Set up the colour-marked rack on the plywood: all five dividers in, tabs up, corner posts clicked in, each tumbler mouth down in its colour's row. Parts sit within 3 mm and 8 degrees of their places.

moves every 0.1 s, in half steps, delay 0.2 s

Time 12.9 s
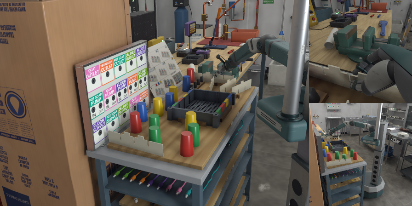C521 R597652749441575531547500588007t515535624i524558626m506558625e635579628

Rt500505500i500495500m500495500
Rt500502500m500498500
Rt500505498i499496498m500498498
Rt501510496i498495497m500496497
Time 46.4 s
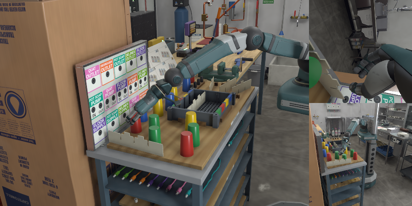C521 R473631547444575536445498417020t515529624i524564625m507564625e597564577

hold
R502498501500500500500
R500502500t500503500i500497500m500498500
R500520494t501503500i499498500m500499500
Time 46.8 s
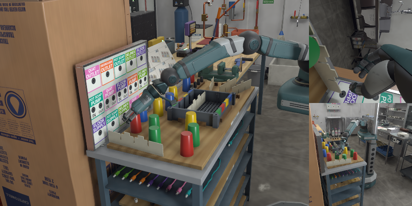C521 R471630549442573537446500416020t515529624i524564625m507564625e597564577

R499538489500498500500t500502501i500498500m500498501
R498548487t500503499i500498499m500498499
R498542489t500499500i500499500m500499500
R500524494t500499500
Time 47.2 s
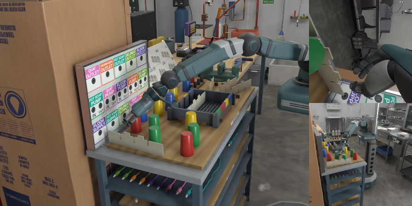C521 R471636547442573537447500416016t515532624i524562625m506562626e595569576

R501508498t500499501
hold
hold
R500520500499500502500
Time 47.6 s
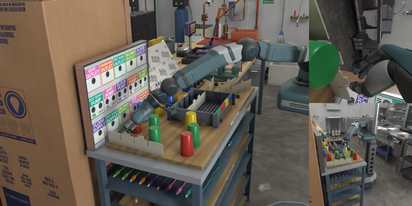C521 R471640546442573537447500415015t515531624i524561625m507562625e595572575

R500540500
R500548500
R500542500
R500524500
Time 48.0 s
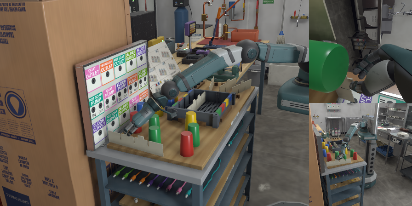C521 R471646546441572536447500415015t515532625i524561625m507562625e594576575

R502508501
hold
R500500500t500506500i500495500m500495500
hold
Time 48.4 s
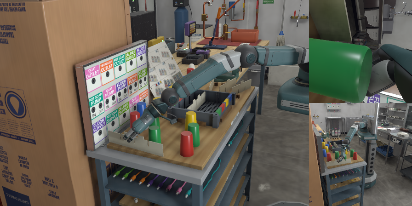C521 R471651546441572536447499415015t515532625i524561625m507562625e594578575

Rt500506500i500494500m500495500
Rt500506500i500494500m500495500
Rt500505500i500494500m500495500
Rt500502500i500496500m500497500
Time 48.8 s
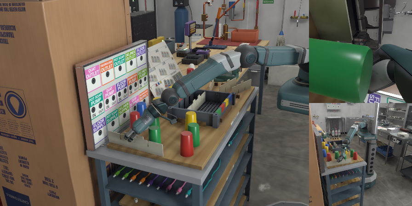C521 R471651546441572536447499415003t515538625i524556626m507556625e594578575

Rt501507497i499497498m500498498
Rt501512495i498496497m499497497
R500498500t502516494i498494497m499495497
R502484501t501514495
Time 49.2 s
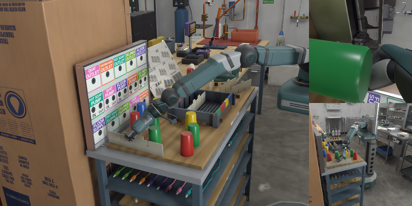C521 R471651546441572536447499415000t515539625i524553626m507554625e594578575

R502468501
R500450500t501512496
R500438500
R502418501
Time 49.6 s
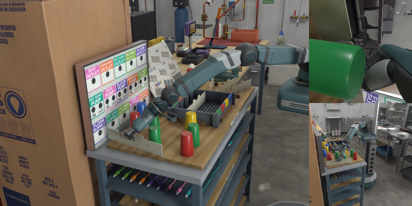C521 R471646546441572536447499415000t515541624i524554626m506555625e594574575

R506406502
R528412503
R558430505501498498500
R583456505
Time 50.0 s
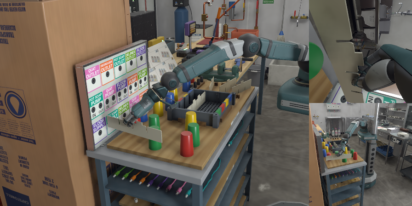C521 R472629546441572536447499415000t515541624i524554626m506554625e598560576

R597480505499498497500
R603496507499498497500
R605500508499498497500
R605502508499498496500
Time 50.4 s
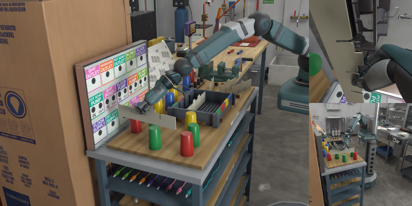C521 R490621547441573535448499414000t515541624i524554626m506554625e611539578

R605502508499498496500
R603502507499496497500
R599502506499496497500
R583502505
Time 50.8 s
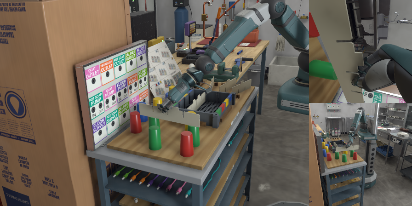C521 R513621548441574533450499413000t515541624i524554626m506554625e624526580

R561502506499498496500
R533502503
hold
R500500500500500500500
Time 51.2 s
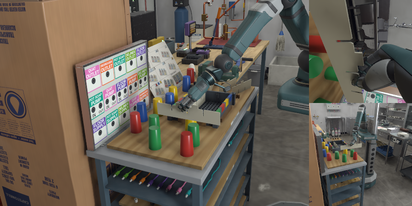C521 R529621549442575531452499412000t515541624i524554626m506554625e632520582

hold
hold
hold
B500500496
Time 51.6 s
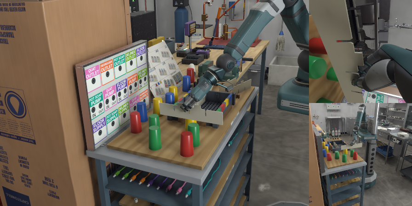C521 R529621549442575531452499412000t515541624i524554626m506554625e632520582

B500500488
B500500479
R501500503 B500500471
B500500463
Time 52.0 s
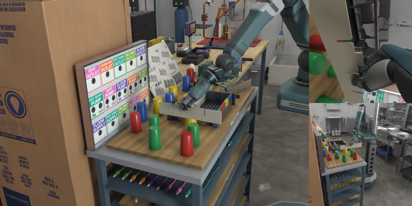C521 R528621554443575533449500414000t515541624i524554626m506554625e632520584

B500500455
R499498502 B500500449
B500500442
B500500436
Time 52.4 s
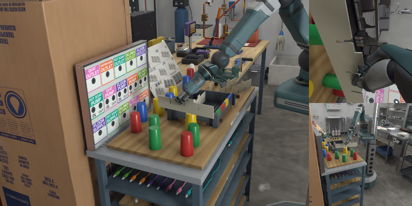C521 R525621575447575540439500421000t515541624i524554626m506554625e632520591

B500500431
R501500503 B500500427
B500500423
B500500420
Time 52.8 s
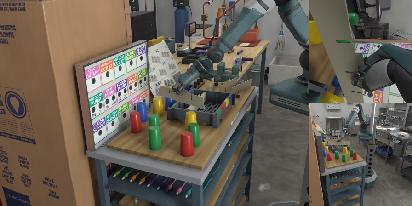C521 R525621603455575549426500433000t515541624i524554626m506554625e633520599

B500500419
B499500417
R500500500500500500500 B499500416
B500500416
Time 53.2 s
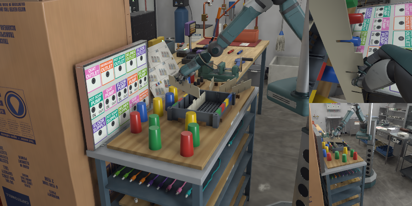C521 R535621647470575559410500456000t515541624i524554626m506554625e638520614

B500500418
B500500421
B500500425
B500500429
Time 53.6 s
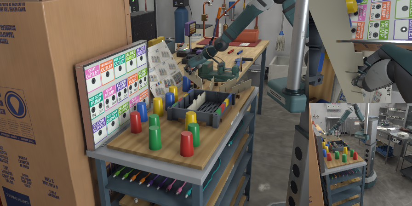C521 R554621682486575565402500479000t515541624i524554626m506554625e646520625

B500500434
B500500438
B500500445
Ri498492497 B500500451
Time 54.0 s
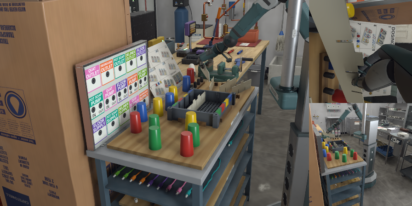C521 R576621707499575566400500499000t515541624i524554626m506554625e654520633

B500500459
R501498498 B500500467
R499498497 B500500475
B500500483
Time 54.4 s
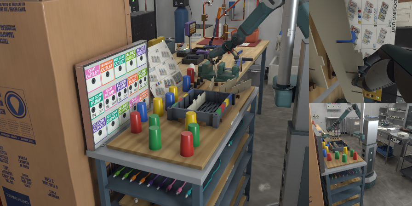C521 R592621720508575566401500512000t515541624i523553626m506554625e660520637

R498500499 B500500491
hold
hold
hold
